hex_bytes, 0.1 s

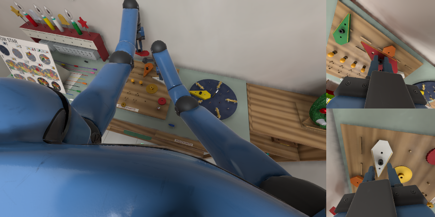R -12 583 548, 4 98 17, 5 17 -98, 38. L -160 500 703, 0 100 0, 99 0 15, 16. Base. Camera 661, 0 89 45, 100 0 0

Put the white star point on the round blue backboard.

7FA80280C80080080097E800800800800800800FFF800800800
